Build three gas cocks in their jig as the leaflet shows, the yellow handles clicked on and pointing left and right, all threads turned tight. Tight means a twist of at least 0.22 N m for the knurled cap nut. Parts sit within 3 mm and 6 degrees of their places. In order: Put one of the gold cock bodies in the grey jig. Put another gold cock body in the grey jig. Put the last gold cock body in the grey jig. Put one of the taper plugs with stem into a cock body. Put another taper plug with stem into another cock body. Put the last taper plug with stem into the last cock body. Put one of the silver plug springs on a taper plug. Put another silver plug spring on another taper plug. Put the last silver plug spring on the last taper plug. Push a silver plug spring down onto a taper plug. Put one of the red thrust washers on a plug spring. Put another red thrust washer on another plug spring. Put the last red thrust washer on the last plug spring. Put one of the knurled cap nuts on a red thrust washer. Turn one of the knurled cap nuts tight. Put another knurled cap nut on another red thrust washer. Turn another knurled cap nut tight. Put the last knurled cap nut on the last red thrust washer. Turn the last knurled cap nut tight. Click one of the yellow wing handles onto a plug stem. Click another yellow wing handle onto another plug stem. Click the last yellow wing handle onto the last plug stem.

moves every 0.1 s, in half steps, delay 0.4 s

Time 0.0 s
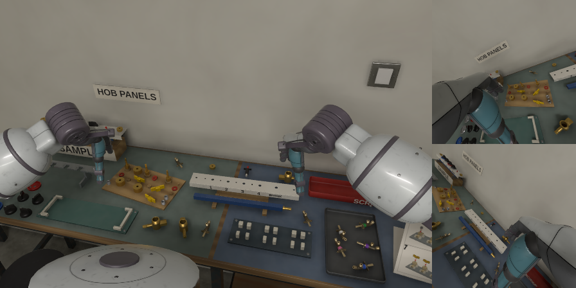C536 R553668441500600500490500600119t521486652i530630654m506630655e631649334 L409676464500600499511499401119t522514652i530370654m506370654e321667384

hold
R500496500 L500496500
R500488500e500486496 L500488500e505508509
R501478498e499472493 L501478498e510510513
R501470498e497460490 L501470498e511502511
R501462498e496452490 L501462498e513492510
R501452498e494444489 L500452500e514486512
R498452499502500501500e496446490 L500452500e513480510
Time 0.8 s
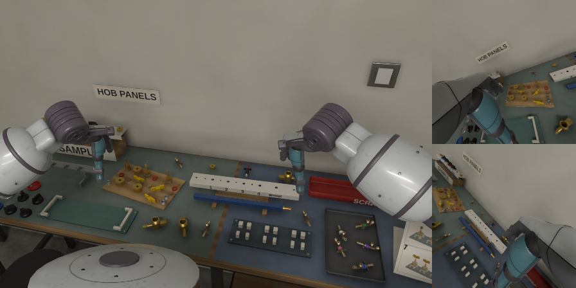C536 R553667441500600501490499600119t521486652i530630654m506630655e631647334 L409674464501600499511499401119t522514652i530370654m506370654e321667385

R498454499e497448492 L500454500502500501500e510476506
R500456500e497446492 L500456500e509472504
R502454501e495442491 L500452500e509470504
R500454500e495444491 L500454500e509468504
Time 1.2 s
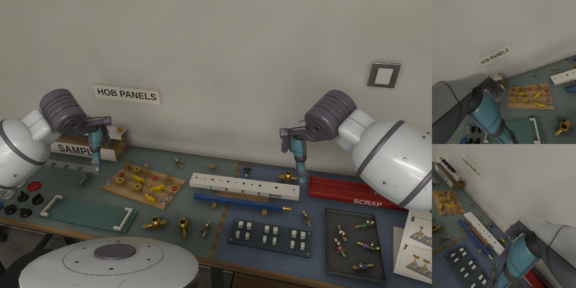C536 R553658441500600501490499600119t521486652i530630654m506630655e630637332 L409665463501600499511499401119t522514652i530370654m506370654e324666387

R500458500e496450494 L500456500e507470503
R500460500e498454495 L500462500e508470501
R500458500e498450495 L500458500e508468501
R500454500e497446492 L501454498e508464501
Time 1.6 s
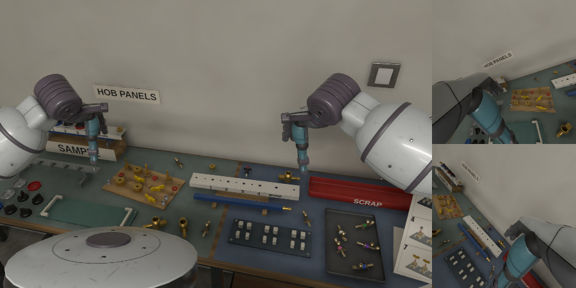C536 R553648441500600501490499600119t521486652i530630654m506630655e629626330 L409655463500600500511500401119t522514652i530370654m506370654e326660389

R501456498e497446492 L501454498e506464500
R501454498e497446492 L500456500e507464499
R500452500e497444492 L500452500e507462499
R500452500e495442491 L500452500e509462499
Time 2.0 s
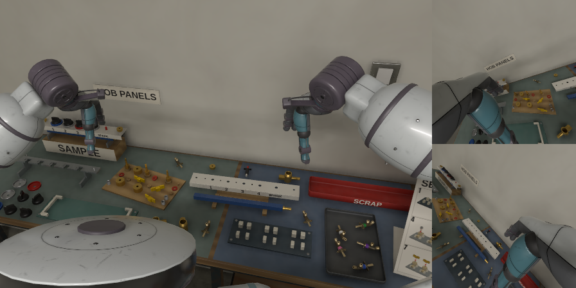C536 R553639441500600501490499600119t521486652i530630654m506630655e628615329 L409646463500600500511500401119t522514652i530370654m506370654e328654389

R500452500e495444491 L500452500e509464499
R500456500e497448492 L501458498e508464497
R500458500502500501500e497448490 L501458498e507464494
R499456497e496444488 L500456500e507462494
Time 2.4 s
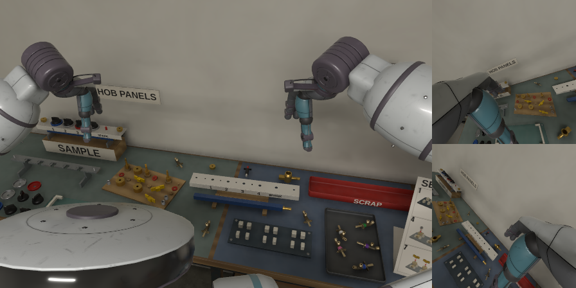C536 R553629441500600501490499600119t521486652i530630654m506630655e627603327 L409636463500600500511500401119t522514652i530370654m506370654e329646389

R499456497e496442490 L500456500e507462492
R501458498e495440491 L500458500e507464492
R500460500e494438489 L500458500e508464490
R499462502e493436491 L500462500e510466491
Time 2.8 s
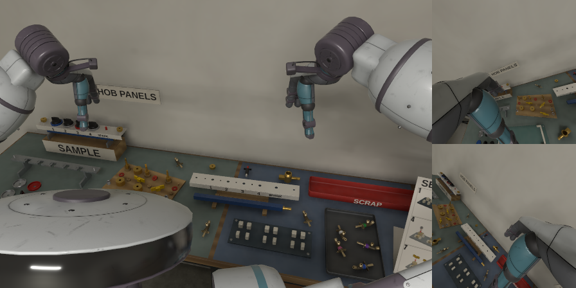C536 R553620441500600502490498599119t521486652i530630654m506630655e626592325 L409627463500600500511500401119t522514652i530370654m506370654e331638388

R501466503e493438491 L500468500e512470487
R501472503500500500500e492438493 L501476503e511474485
R501486503498500499500e493450495 L500488504e510486487
R498498504 L500500504498500499500e510504496
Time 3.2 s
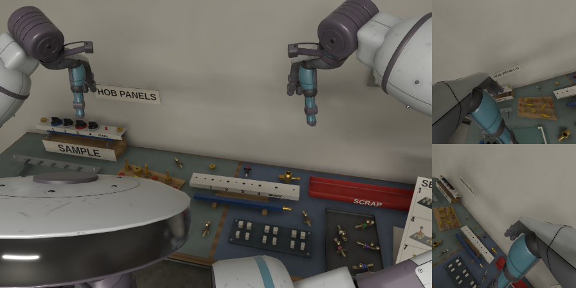C536 R553611440500600502490498599119t521486652i530630654m506630655e625579323 L409617463500600500511500401119t522514652i530370654m506370654e333630387

R498506504 L498508504e509514504
R500502504
hold
hold
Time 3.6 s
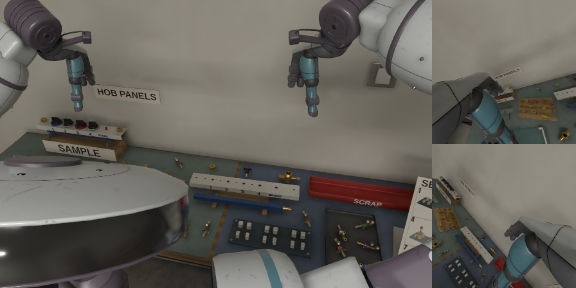C536 R553606441500600501490499600119t521486652i530630654m506630655e623566321 L409613463500600500511500401119t522514652i530370654m506370654e335625384

L502494496
B500501497
B502505489
B505510476
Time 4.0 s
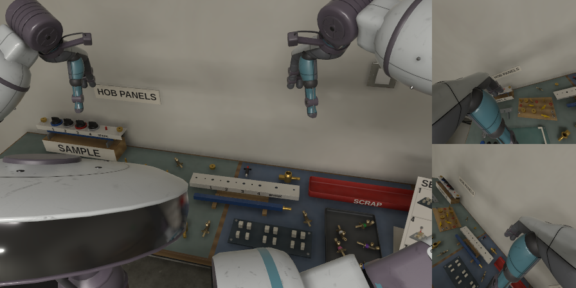C536 R553607442500600501490499600119t521486652i530630654m506630655e623565322 L409615464501600499511499401119t522514652i530370654m506370654e336627385

R497498501 B509515463
B512520452
B514525442
B516528433
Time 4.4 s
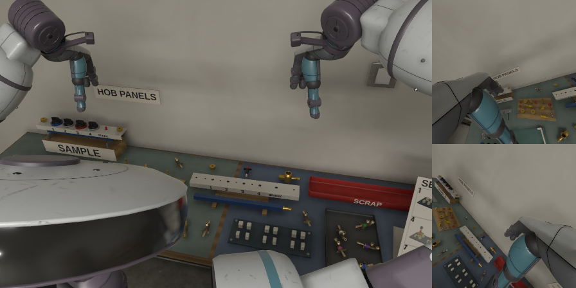C536 R555607440500600501492499600119t521486652i530630654m506630655e623565320 L412614465501600499509499400119t522514652i530370654m506370654e337627386

B517530427
B519531423
B519532420
B520533419
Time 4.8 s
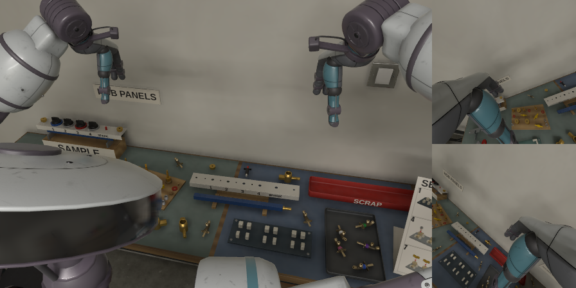C536 R567607430500600501507499600119t521486652i530630654m506630655e618565303 L429614476500600499494499400119t522514652i530370654m506370654e342627406

B519532422
B518530427
B516527433
B514524441
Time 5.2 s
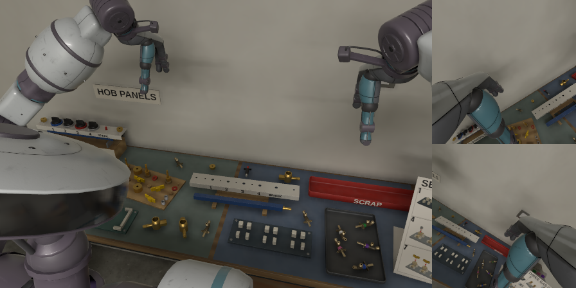C536 R582607411500600501529499596119t521486652i530630654m506630655e604566277 L458614487500600499472499404119t522514652i530370654m506370654e358627438

B511520451
B509516462
B506511474
B503505487
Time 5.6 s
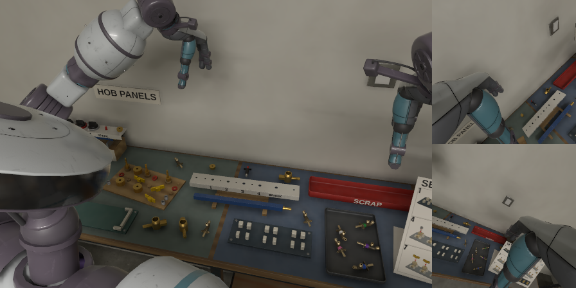C536 R592607391500600501548499588119t521486652i530630654m506630655e585566254 L486614491500600499453499412119t522514652i530370654m506370654e379627464

hold
hold
hold
hold
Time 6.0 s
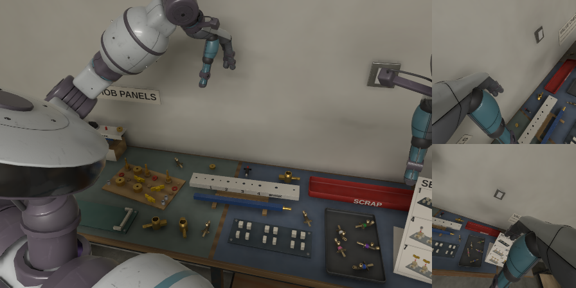C536 R595607381501600501557499582119t521486652i530630654m506630655e572566244 L500614491500600499444499417119t522514652i530370654m506370654e393627477

hold
hold
R500500500
R502500496
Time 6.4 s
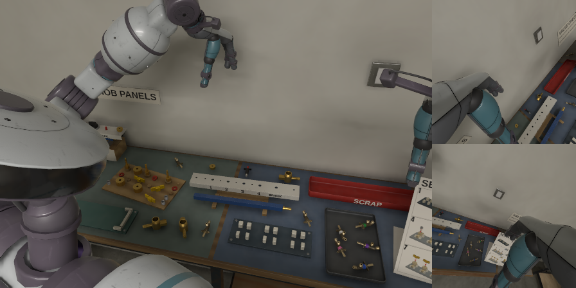C536 R596607380501600501557499582119t521486652i530630654m506630655e572565244 L501614490500600499444499417119t522514652i530370654m506370654e394627477

R506500492
R507500488
R510500487502502501500
R511500483e498512484
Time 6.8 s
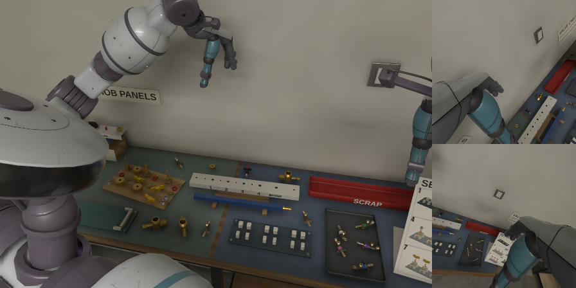C536 R596607381501600501557499582119t521486652i530630654m506630655e572565244 L500614491500600499444499417119t522514652i530370654m506370654e394627477

R514500477500502500500e497514481
R515500474500502500500e498518480
R516504472502504501500e500528478
R518504473e499528476
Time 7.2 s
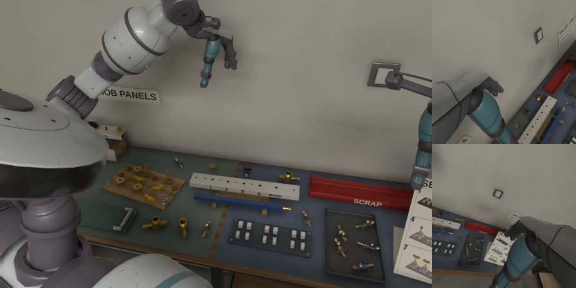C536 R597607378500600502558499582119t521486652i530630654m506630655e572568242 L500614491500600499444499417119t522514652i530370654m506370654e394627477

R518506471501502503500e501532477
R518506471e501534477
R517508470501500503500e503540477
R517510470e503542477
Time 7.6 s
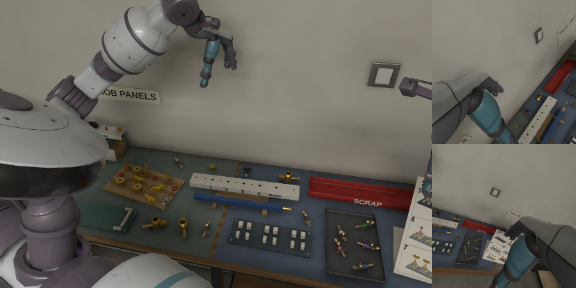C536 R600607373500600503559498581119t521486652i530630654m506630655e572572237 L500614491500600499444499417119t522514652i530370654m506370654e394627477

R516512472501500503500e504542480
R514516476501500503500
R511516479501500503500
R509518482501498503500
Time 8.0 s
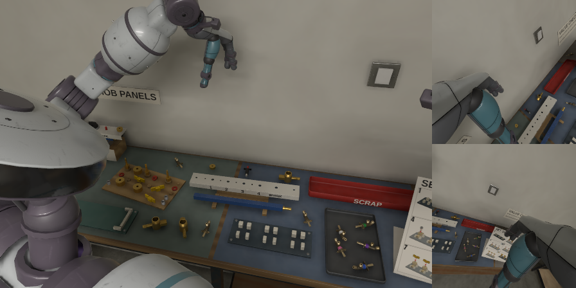C536 R604609367498600504560498580119t521486652i530630654m506630655e572580233 L500614491500600499444499417119t522514652i530370654m506370654e394627478

R507518488501496503500e513554495
R506520492501494503500e517560501
R504520495501494503500e516558502
R500520500501492503500e516550509
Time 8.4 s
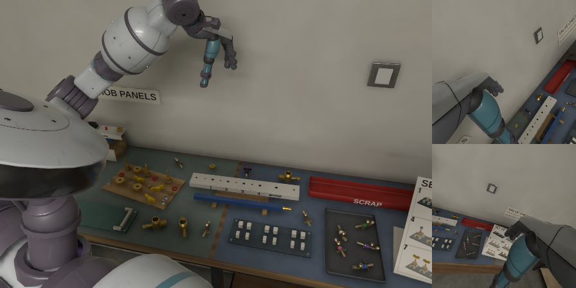C536 R607612361496600505559498580119t521486652i530630654m506630655e574590229 L500614491500600499444499417119t522514652i530370654m506370654e394627477

R498518506499492502500e518546514
R496516509499490502500e520546519
R492516514500490500500e521548522
R491514518500490500500e524546527
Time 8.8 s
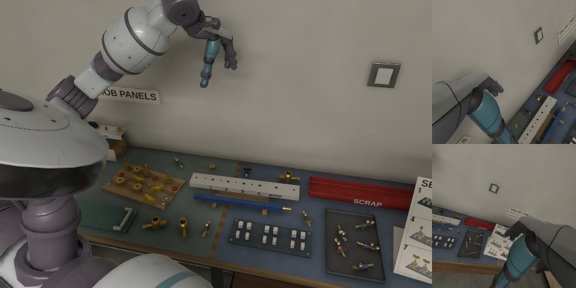C536 R608616360494600507556498583119t521486652i530630654m506630655e577602229 L500614491500600499444499417119t522514652i530370654m506370654e394627477

R490510520498490499500e524540531
R488512523498488499500
R487508527498488499500
R485504526499488497500e522526535
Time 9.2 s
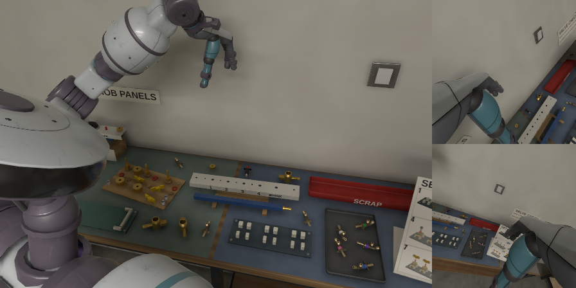C536 R607620362493600506550498586119t521486652i530630654m506630655e580611232 L500614491500600499444499417119t522514652i530370654m506370654e394627478

R485504526499488497500e519518534
R483498525499488497500e518512535
R483498525497488497500e519512538
R485496526498490495500e517512533
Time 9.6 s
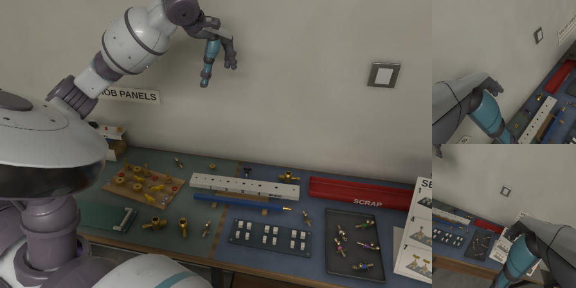C536 R604622367493600505543499590119t521486652i530630654m506630655e585619239 L500614491500600499444499417119t522514652i530370654m506370654e394627477

R485498526498490495500e516508535
R486498523499492497500e512504529
R487494521499492497500e511500526
R487496516499492497500e510502523
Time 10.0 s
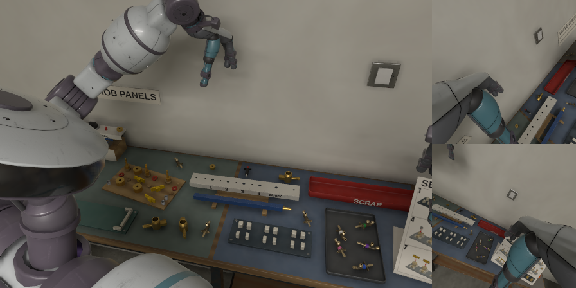C536 R601622372495600503535499594119t521486652i530630654m506630655e589622246 L500614491500600499444500417119t522514652i530370654m506370654e394626477

R488496514497492497500e509504519
R490496513499494497500e507500516
R494494510499496497500e505500513
R494500508e504500510
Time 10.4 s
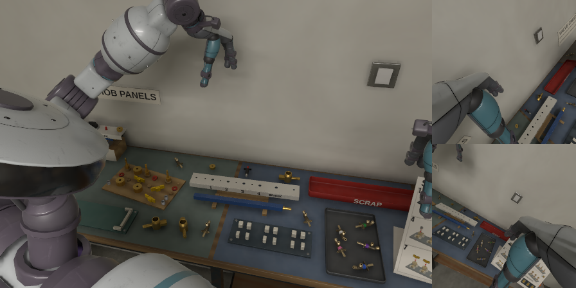C536 R598621377498600501529500596119t521486652i530630654m506630655e591623252 L500614491500600499444499417119t522514652i530370654m506370654e394626477

R496498505
hold
hold
hold
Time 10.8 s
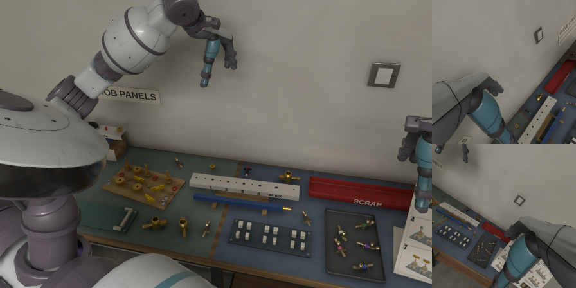C536 R596620380499600500525500597119t521486652i530630654m506630655e593624256 L500614491500600499444499417119t522514652i530370654m506370654e394627477

Lm500501500
Li498500500m500518500
Li495500500m500550485
Li493500499m502567457
Li494500499m503555442
Lm503527454
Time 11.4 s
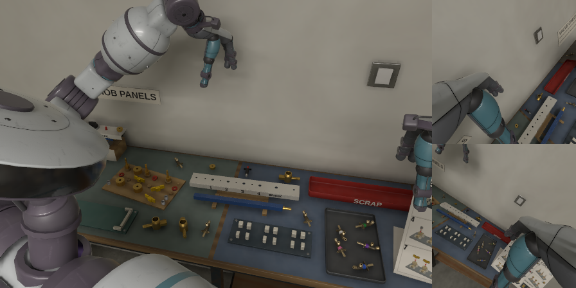C536 R596620380499600500525500597119t521486652i530630654m506630655e593623257 L500614491500600499444499417119t522514652i530370654m506370654e394627478

hold
hold
Lm500500498
hold
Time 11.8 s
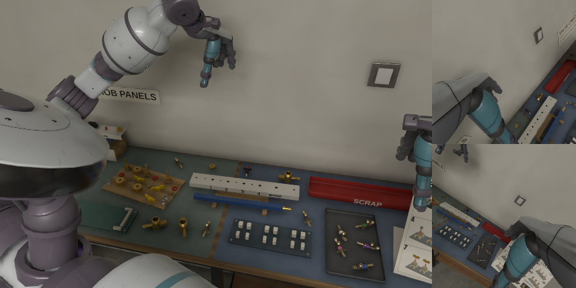C536 R596620380499600500525500597119t521486652i530630654m506630655e593623257 L500614491500600499444499417089t522514652i523371653m507438616e394627478

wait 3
R500526511501496498500t500502501i500498501m500498500 L516522504500504500500t500498501i499510502e487490499
R502554522503492499500t500505501i500494501m500494500 L532548511500508500500t500494501i500513502e487496499
R503586534502488501500t500509501i500491501m500491500 L551574519500514500500t500491501i500515501e501520498
R505606541504486502500t500510501i500490500m500489500 L564592524500516500500t500489501i500512500e518544499
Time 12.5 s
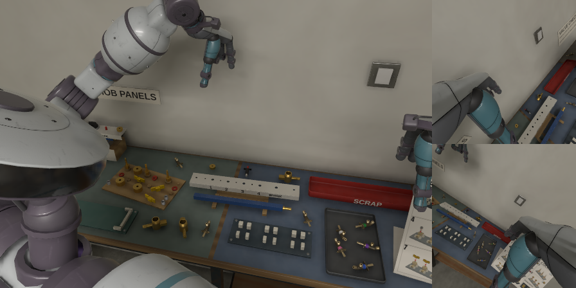C536 R596620380499600500525500597119t521486652i530630654m506630655e593623257 L500614491500600499444499417086t522514652i522371653m509445593e394627478

R505616545504486502500t500511500i500490500m500489500 L572600525501518498500t500489501i500511500e523552496
R505616545506486502500t500511500i500490500m500489500 L572602525501518498500i500510500
R503612546506486502500t500511500i500490500m500489500 L568598524503518499500t500496498i500511500
R501612544506486502500t500511500i500489500m500489500 L569598522503518499500t500494499i500511500e538564487
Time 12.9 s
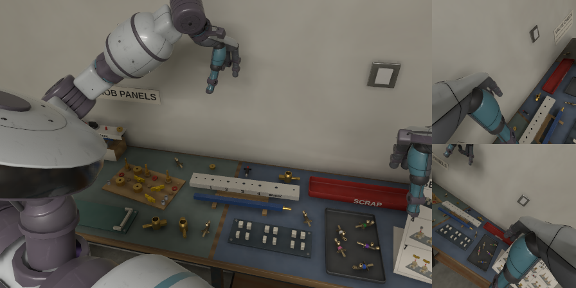C536 R596630384500600501520499598112t522492653i530623655m506625654e593625255 L506622492500600499439499420075t522510653i522384655m509445593e393627477

R503614545506486502500t500511500i500489500m500489500 L568600524502518496500t500491499i500511500
R505614545506486500500t500510500i500489500m500489500 L570602524502518496500t500490500i500505500
R504616547506486502500t500510500i500489500m500489500 L570602524501518498500t500489500i500504500
R505614545504486502500t500509500i500489500m500488500 L571600523501518498500t500489500i500503500
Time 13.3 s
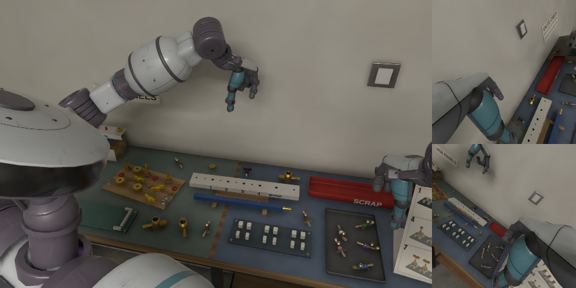C536 R597654393498600503510497599085t522505653i530610655m506611654e593630256 L520643498499600499430499429057t522498654i522397654m509445593e399638476

R503616545504486502500t500509500i500495500m500495500 L571600523503518499500t500488500
R503614545504486500500t500507500i500495500m500495500e501548539 L570600524503518497500t500496500i501505500e545534484
R503614545506486502500t500503500m500497500e500548541 L568600524502518496500t501483498i503520497m500500497
R504610543506486502500t500498500i500499500m500499500 L567598525502518496500t500501500i500499500m499500500
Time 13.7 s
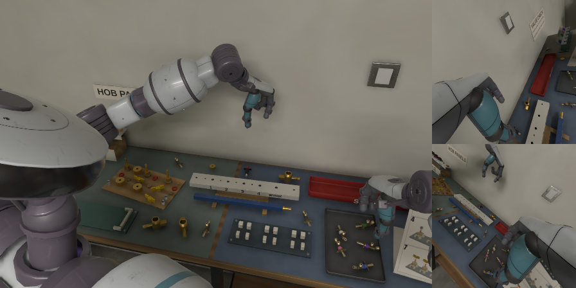C536 R597678403496600506500494600059t522517653i530597655m506598655e594639262 L535664503500600500421500439042t522487653i522406654m509445593e408649473

R505594536504488502500t500507499i500493499m500497499 L570600524503518499500t500499500m500500501
R504570528503492499500t500501500i500499500m500499500 L569602522503518499500
R501542518503496499500t500506499i500496499m500498499 L563604519501516498500
R499522508t500499500i500503500m500500501 L551604517502514496500i499499500
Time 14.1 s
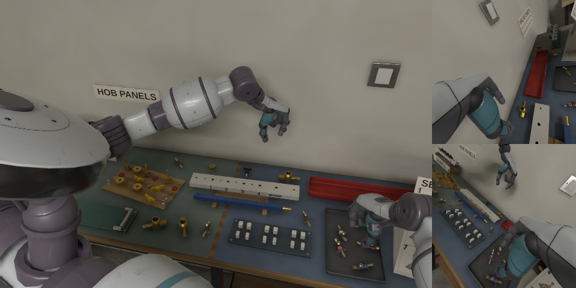C536 R598702412494600508489492599043t522526653i530589655m506590655e594650270 L549684508500600500414500449027t522476653i523414654m509445592e418656470

R499506502t500499500 L534590512503510497500
R500500500500500500500 L517574505
L507546503e508512490
L502526501
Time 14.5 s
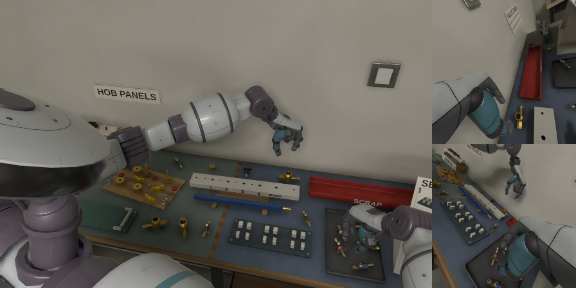C536 R598718419493599509483490598038t522529653i530586654m506588654e593659277 L563706513500600500408500461028t522475653i522409654m509445593e433662464

hold
hold
L500500500
hold
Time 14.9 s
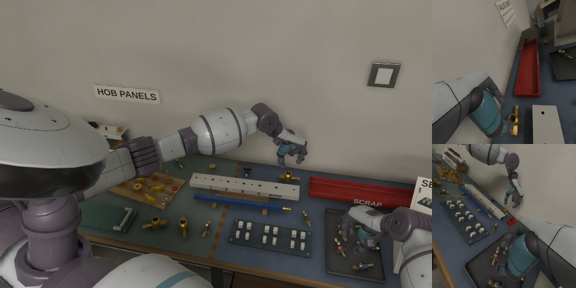C536 R598719419493599509482490598039t521528653i530588654m506588655e593659278 L568721515501600500406501465028t522475653i522408654m509445593e440666459

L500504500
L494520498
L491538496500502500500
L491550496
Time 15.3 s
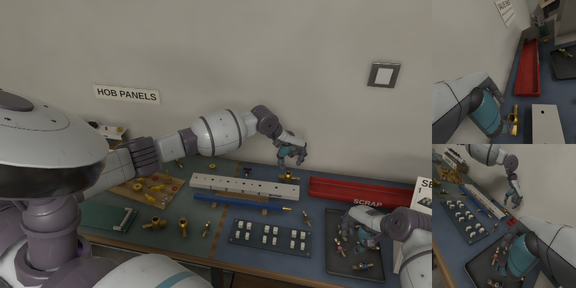C536 R598719419493599509482490598039t521528653i530588654m506588655e593659278 L568722515502600501406502465028t522475653i522408654m509445593e439667459

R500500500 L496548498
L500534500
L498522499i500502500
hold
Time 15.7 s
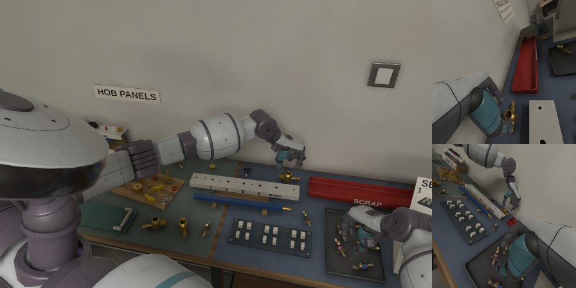C536 R598719419493599509483490598039t521528653i530588654m506588655e593659278 L566728514502600501406502465028t522475653i522408654m509445593e439669458

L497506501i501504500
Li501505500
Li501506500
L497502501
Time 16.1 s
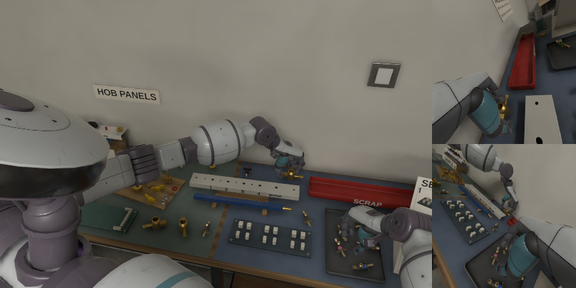C536 R598719419493599509483490598039t521528653i530588654m506588655e593659278 L566733514502600501406502466030t522475653i521406655m509445593e439672457

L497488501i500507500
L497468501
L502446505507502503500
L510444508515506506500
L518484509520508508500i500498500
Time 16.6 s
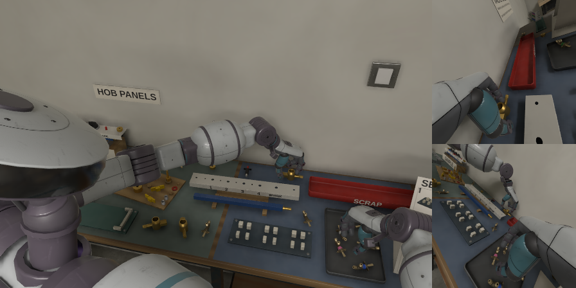C536 R598719419493599509483490598039t521528653i530588654m506588655e593659278 L567733514502600501406503466030t522475653i522406655m509445593e439672456

L520532510522508509500i500497500e528492490
L513556505515504506500
L505544504
L499528502503500499500
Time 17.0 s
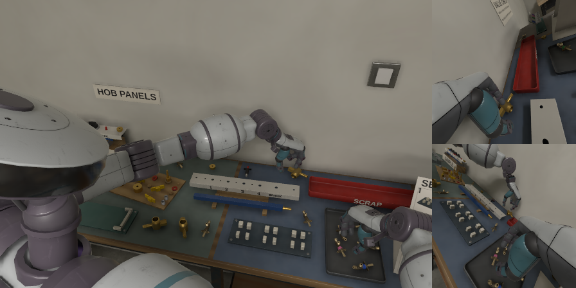C536 R598719419493599509482490598039t521528653i530588654m506588655e593659278 L567725515501600506405503467027t522475653i522412655m509445593e439668458

L498516499
Li500499500
hold
hold
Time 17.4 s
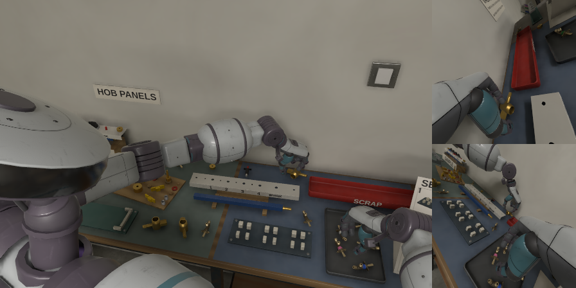C536 R598719419493599509483490598039t521528653i530588654m506588655e593659278 L570732517496599517404501471028t522475653i522410655m509445593e443668456

hold
hold
L497484503
L497454503498502504500
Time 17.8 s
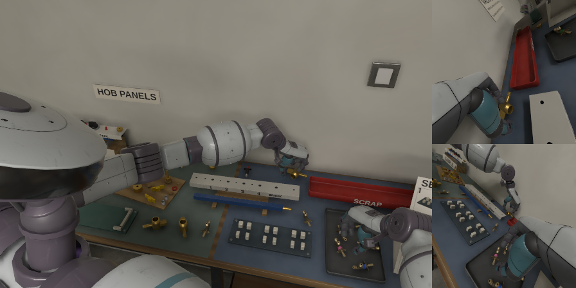C536 R598719418493599509483490598039t521528653i530588654m506588655e593659278 L570733517498598518404503471028t522475653i522408655m509445593e443669456

L501412503501510503500
L500394500504522502500e489446526
L497418497508544501500e485438531
L494454498512564503500e490444524
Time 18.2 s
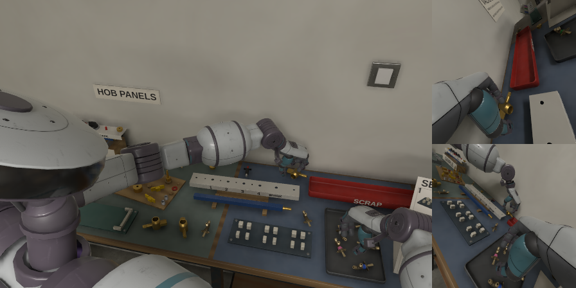C536 R598719419493599509483490598039t521528653i530588654m506588655e593659278 L569732517497598518404503471028t522475653i522408655m509445593e443669456

L494492498513572501500e500472511
L496512500512572498500e510496496
L496526498512568496500
R500500500 L496542498508552497500
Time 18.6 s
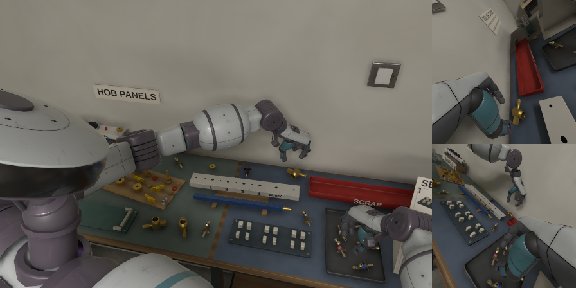C536 R598718419493599509482490598039t521528653i530588654m506588655e593659278 L570714517500598522401503488028t522475653i522409655m509445593e440659461

L496556498505534498500
L500548500503516499500
L499526502
L500508500
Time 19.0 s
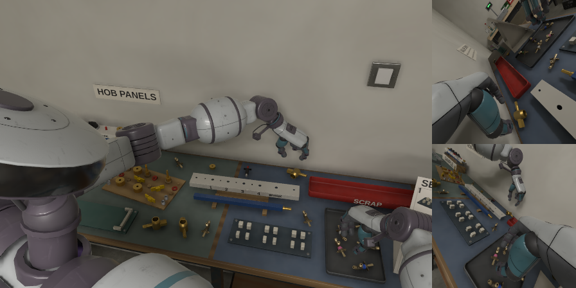C536 R598719419493599509482490598039t521528653i530588654m506588655e593659278 L569714517514595529407502538028t522475653i522409655m509445593e441657462

L498506499499500502500
hold
hold
L510494506492484503500
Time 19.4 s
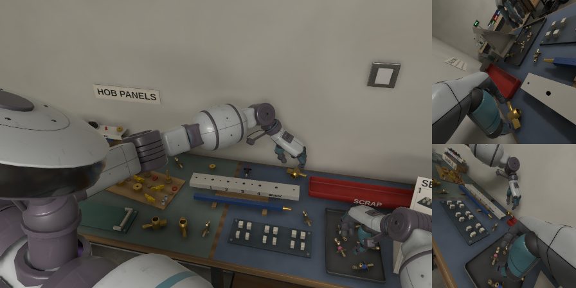C536 R598719419493599509482490598039t521528653i530588654m506588655e593659278 L569723517520594528415502552028t522475653i522409655m509445593e445661458

L521492513486466507500
L529510518479454509500
L529536518477452508500
L519552512485466505500
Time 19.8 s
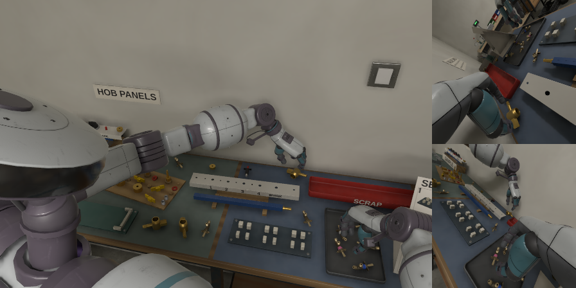C536 R598719419493599509482490598039t521528653i530588654m506588655e593659278 L569723517519594528415502552028t522475653i522409655m509445593e446660458

L508548506
L499534502
L499518502
hold
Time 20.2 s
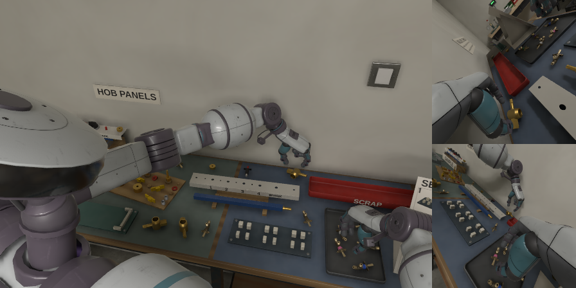C536 R598719419493599509482490598039t521528653i530588654m506588655e593659278 L573726520507598518403503525028t522475653i522409655m509445593e459655452

hold
hold
L500502500
L499498502
